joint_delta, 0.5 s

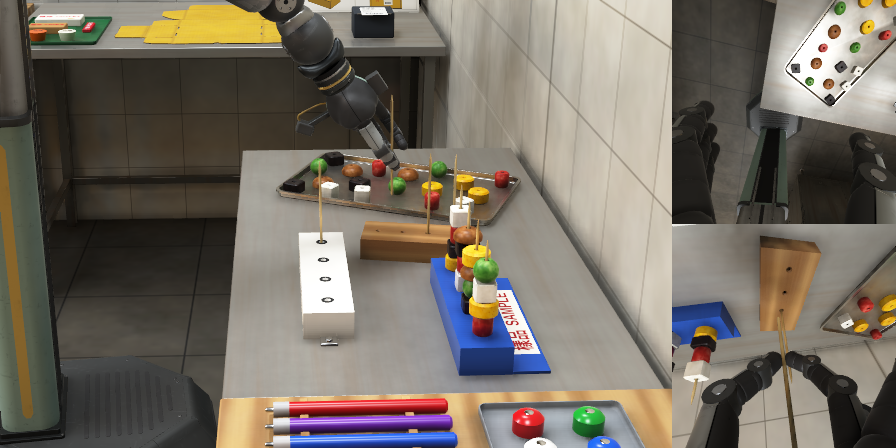R joints 62 92 -89 101 -29 -7 13, 515 -557 169, 56 2 -83, 11 99 10, 1, tips 0 -10 145, 23 107 125, 0 8 147, -23 33 146. L joints 126 1 -109 92 -71 35 -89, 483 -55 404, 0 0 -100, 0 -100 0, 126, tips 0 76 145, 23 -74 147, 0 -74 147, -23 -74 147. Torso joints 848. Base. Camera 111 -2166 717, 18 91 -37, 98 -19 0

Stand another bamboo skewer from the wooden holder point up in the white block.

R502656499557496576458499t500501499i500499501m500498499r500501501 L505499500495497507495500 T495 B500500500
